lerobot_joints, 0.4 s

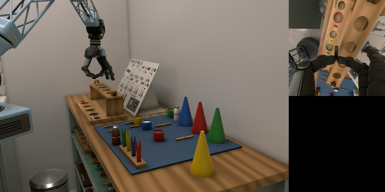R joints 2 41 28 83 -17 65 45, 761 218 194, -9 1 -100, 96 -27 -9, 2, tips 0 -16 159, 30 95 176, 0 9 161, -30 94 177. Torso joints 525. Base. Camera -261 -901 411, 78 59 -22, 60 -80 -4
{"j1.pos": 1.7, "j2.pos": 41.0, "j3.pos": 28.4, "j4.pos": 83.2, "j5.pos": -17.3, "j6.pos": 65.5, "j7.pos": 45.3, "grip.pos": 1, "thumb_x.pos": 0.0, "thumb_y.pos": -15.9, "thumb_z.pos": 158.8, "index_x.pos": 30.3, "index_y.pos": 95.1, "index_z.pos": 176.4, "middle_x.pos": 0.0, "middle_y.pos": 9.4, "middle_z.pos": 160.8, "ring_x.pos": -30.3, "ring_y.pos": 94.4, "ring_z.pos": 176.6, "t1.pos": 525.1, "forward.pos": 0.0, "left.pos": 0.0, "turn_left.pos": 0.0}

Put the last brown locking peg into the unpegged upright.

{"j1.pos": -7.8, "j2.pos": 52.3, "j3.pos": 23.8, "j4.pos": 62.6, "j5.pos": -16.4, "j6.pos": 71.9, "j7.pos": 56.9, "grip.pos": 0, "thumb_x.pos": 0.0, "thumb_y.pos": -4.5, "thumb_z.pos": 151.6, "index_x.pos": 30.3, "index_y.pos": 94.8, "index_z.pos": 176.5, "middle_x.pos": 0.0, "middle_y.pos": -8.0, "middle_z.pos": 149.6, "ring_x.pos": -30.3, "ring_y.pos": 94.8, "ring_z.pos": 176.1, "t1.pos": 525.1, "forward.pos": -0.1, "left.pos": 0.0, "turn_left.pos": 0.0}
